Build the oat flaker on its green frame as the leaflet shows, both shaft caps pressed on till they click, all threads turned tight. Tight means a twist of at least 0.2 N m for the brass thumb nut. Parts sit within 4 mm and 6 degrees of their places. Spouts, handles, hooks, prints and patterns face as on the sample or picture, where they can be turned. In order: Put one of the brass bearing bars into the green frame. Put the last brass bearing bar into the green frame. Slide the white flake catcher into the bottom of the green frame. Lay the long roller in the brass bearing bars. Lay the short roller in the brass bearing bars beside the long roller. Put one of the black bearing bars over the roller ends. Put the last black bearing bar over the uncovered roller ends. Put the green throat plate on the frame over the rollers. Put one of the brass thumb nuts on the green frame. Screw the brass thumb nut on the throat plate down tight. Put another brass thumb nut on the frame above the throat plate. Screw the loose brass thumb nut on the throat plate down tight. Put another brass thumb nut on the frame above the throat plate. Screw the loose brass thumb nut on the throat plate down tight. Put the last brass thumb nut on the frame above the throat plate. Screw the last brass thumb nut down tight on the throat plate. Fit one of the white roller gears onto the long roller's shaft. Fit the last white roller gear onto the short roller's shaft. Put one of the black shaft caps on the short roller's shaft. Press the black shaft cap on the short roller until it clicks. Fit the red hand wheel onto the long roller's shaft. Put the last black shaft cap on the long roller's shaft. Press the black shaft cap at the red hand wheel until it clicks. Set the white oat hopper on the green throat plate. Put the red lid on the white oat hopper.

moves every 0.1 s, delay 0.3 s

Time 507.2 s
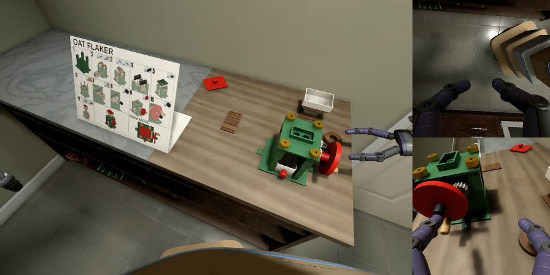C553 R606611330420550532545515588108t500437646i500561647e632547265 L405575287500600500595500469030t500524646i500477646e367495250

R507495521518489474500
R506495521517488473500
R505495522515486472500
R503496522513485472500
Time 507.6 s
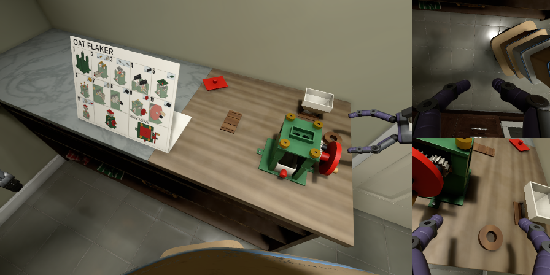C553 R611610340436566539530474592108t500437646i500561647e634542263 L405575287500600500595500469030t500524646i500477646e367495250

R501496523512484471500
R499496523511484472500
R496495524509483472500
R494495524507482471500
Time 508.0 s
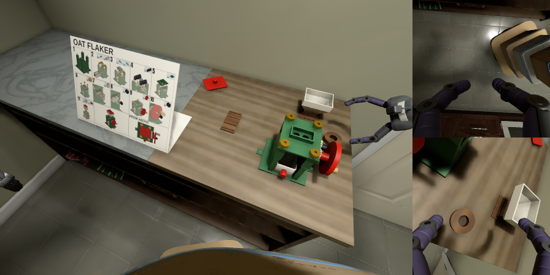C553 R614609350457580543495450587108t500437646i500561647e633541266 L405575287500600500595500469030t500524646i500477646e367495250

R491495524505481470500
R488495525504481471500
R485495526502481471500
R482495526500482472500
